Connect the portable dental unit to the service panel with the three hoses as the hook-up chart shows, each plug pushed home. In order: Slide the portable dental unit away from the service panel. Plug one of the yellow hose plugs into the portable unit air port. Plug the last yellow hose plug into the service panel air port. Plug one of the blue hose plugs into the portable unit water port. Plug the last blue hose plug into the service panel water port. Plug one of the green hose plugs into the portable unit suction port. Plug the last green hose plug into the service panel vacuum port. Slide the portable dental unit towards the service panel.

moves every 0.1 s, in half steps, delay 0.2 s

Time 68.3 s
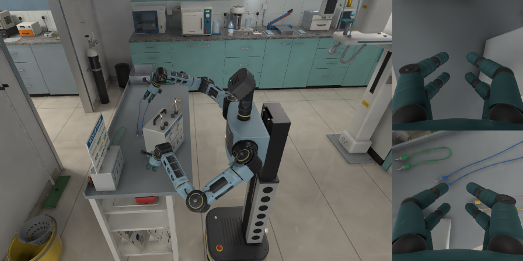C537 R419705609452585520538500592025t518479631i519521631m481520631r481480631e517683615 L434741493457581541516462591025t519521631i519479631m481479631r481520632e501718411

R543628565465584495500
R546624562463584491500
R550616557462584487500
R555608552459584484500
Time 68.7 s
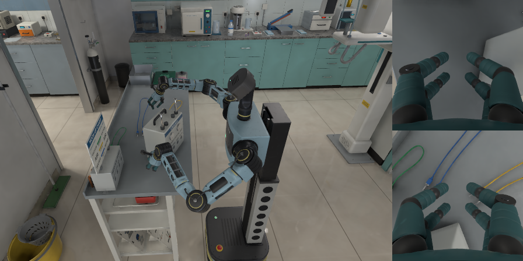C537 R424723619462589523572514568025t518479631i519521631m481520631r481480631e520686617 L434741493457581541516462591025t519521631i519479631m481479631r481520632e501718411

R557598547461582480500
R558586543461580478500
R554572537467574476500
R546558529473564476500
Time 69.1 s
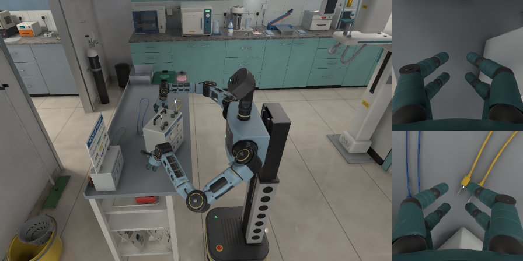C537 R434744629482597514597516517025t518479631i519521631m481520631r481480631e520691617 L434741493457581541516462591025t519521631i519479631m481479631r481520632e501718411

R536542519480548481500
R526528510488534487500
R517514505495520491500
hold
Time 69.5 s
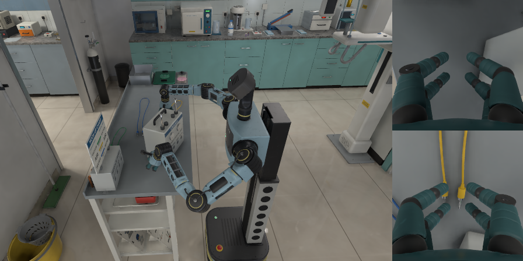C537 R441754634497600502598503481025t518479631i519521631m481520631r481480631e517693615 L434741493457581541516462591025t519521631i519479631m481479631r481520632e501718411

R503500499
R501498498500500500500
hold
hold
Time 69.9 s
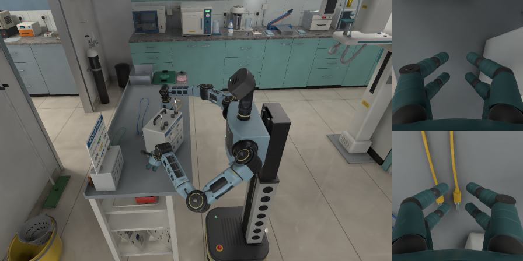C537 R442756634500600501597500474025t518479631i519521631m481520631r481480631e516694614 L434741493457581541516462591025t519521631i519479631m481479631r481520632e501718411

R503506499t500502500i500496499m500496499r500504499
R504516501t500505498i500491497m500491497r500509497
R504530501t500501500i500497499m500497499r500504499
R503538503i500502501m500502501r500498501
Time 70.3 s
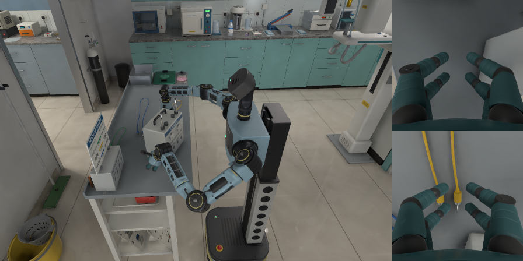C537 R442757635500600500597500475020t518481630i519517630m481517630r481483630e516694614 L434741493457581541516462591025t519521631i519479631m481479631r481520632e501718411

R504542501500502500500
R503542499r500496501
R503534499
R503526499
